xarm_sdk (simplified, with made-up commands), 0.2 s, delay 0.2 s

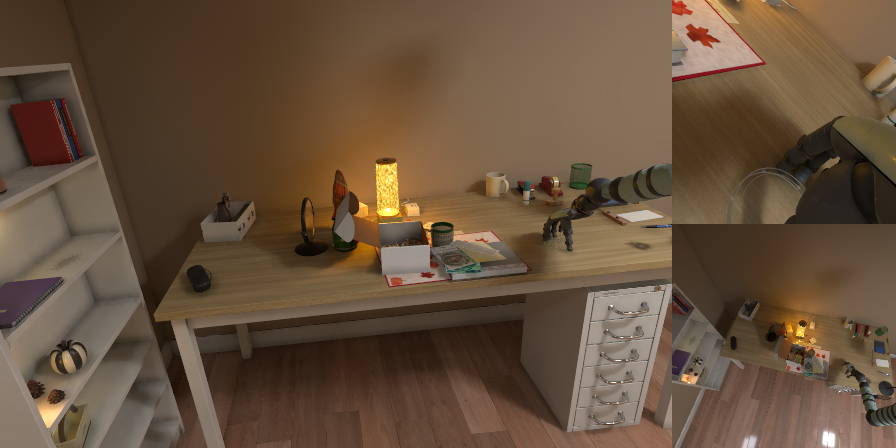R 155 279 765, 0 0 -100, 39 92 0, 77, tips 15 2 127, 25 93 127, 5 94 125, -15 91 122, -37 90 108. Base. Camera -1235 -179 1439, 62 69 -38, 71 -69 -9
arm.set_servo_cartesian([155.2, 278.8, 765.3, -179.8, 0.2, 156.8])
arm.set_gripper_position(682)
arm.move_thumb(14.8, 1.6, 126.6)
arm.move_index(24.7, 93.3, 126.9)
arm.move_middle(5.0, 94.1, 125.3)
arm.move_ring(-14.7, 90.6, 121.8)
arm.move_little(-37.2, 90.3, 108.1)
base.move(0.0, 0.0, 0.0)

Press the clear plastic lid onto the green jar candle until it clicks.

arm.set_servo_cartesian([154.4, 279.6, 769.3, -179.8, 0.2, 156.7])
arm.set_gripper_position(548)
arm.move_thumb(14.8, 17.6, 127.5)
arm.move_index(24.7, 84.3, 126.9)
arm.move_middle(5.0, 86.0, 125.3)
arm.move_ring(-15.2, 90.8, 121.8)
arm.move_little(-37.4, 90.1, 108.1)
base.move(0.1, 0.0, 0.0)
